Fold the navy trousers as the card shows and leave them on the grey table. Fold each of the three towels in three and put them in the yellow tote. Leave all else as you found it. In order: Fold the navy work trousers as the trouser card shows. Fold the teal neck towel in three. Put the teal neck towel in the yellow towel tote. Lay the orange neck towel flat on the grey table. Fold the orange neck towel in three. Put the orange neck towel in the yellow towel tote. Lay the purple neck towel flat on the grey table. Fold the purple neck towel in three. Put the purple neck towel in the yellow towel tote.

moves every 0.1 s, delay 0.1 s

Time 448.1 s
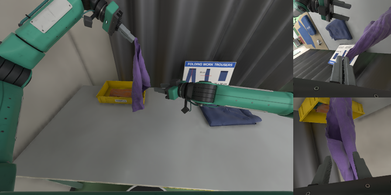C542 R519577356432535565430497429043e645559295 L489527376575566497448561560002e394536317 E500542

R498499498
hold
hold
hold
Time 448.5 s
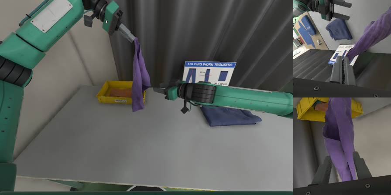C542 R518577356432534565431498428043e645559295 L489527376575566497448561560002e394536317 E500542

hold
L498499499
hold
L499499498
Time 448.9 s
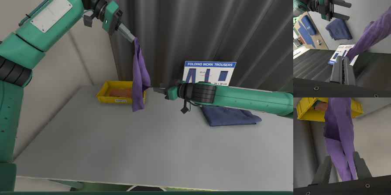C542 R519577356432534565431498428043e645559295 L488527377575566497448561560002e394536317 E500542

Le501497500
hold
hold
hold
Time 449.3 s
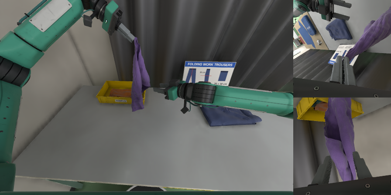C542 R519577356432534565431498428043e645559295 L488527376575566497448561560002e393535317 E500542

hold
hold
hold
hold
R499498499 L500497499
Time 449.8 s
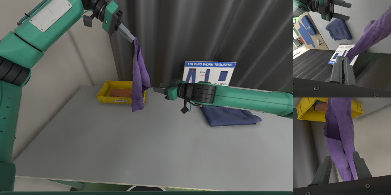C542 R519577356432534565431498428043e645559295 L488527376575566497448561560002e393535317 E500542

R499497500501500500500 L500495499
R499495500502500501500 L500493498
R498494500502500502500 L500491498500501499500
R498492501502499503500e499500501 L500487498
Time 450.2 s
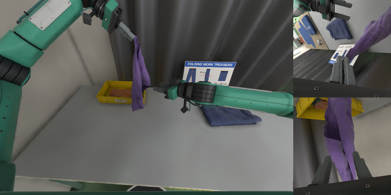C542 R518575356431532565431498428043e645559295 L488524376575566497449561560002e394534317 E500542

R497490502503499504500 L500485498500500499500
R497488503504499504500 L500482498500500498500
R497488502504499504500 L500480499500500498500
R497487503504499505500 L500479499500500498500
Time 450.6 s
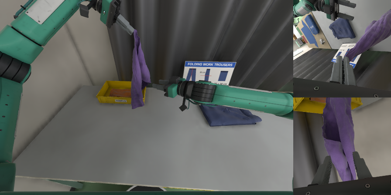C542 R517571358428525565432498427043e645561295 L489517376576564497450563560002e397531317 E500542

R497487503504498505500 L500479498500500498500
R497486503505498505500 L500479498500500498500
R497487503505499505500 L500479498500500498500e508489500
R497487503504499505500e498515502 L500480499500500498500
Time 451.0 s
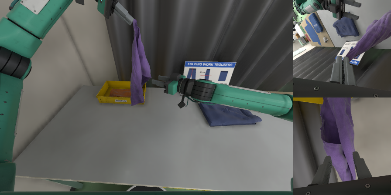C542 R516565360426515565434498425043e644564295 L489508376578562496452564560002e399527317 E500542

R496487502504499505500e496517503 L500479498500500498500
R496487502504499505500e496516503 L500479498500500498500
R497487503504499505500e495516503 L500479499501500498500
R498487503504499505500e496517502 L500479498501500498500
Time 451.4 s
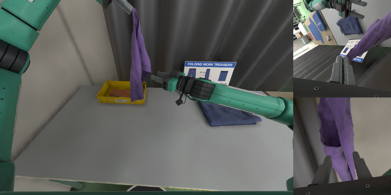C542 R515560361424506564435497424043e643571296 L489500376580560496454565560002e403523317 E500542

R497487503505498505500e494517503 L500480498500500498500
R497486503505498505500e494516503 L500480498500500498500
R497487503504499505500e492517504 L500479499500500498500
R497487503504499505500e492517504 L500479498500500498500
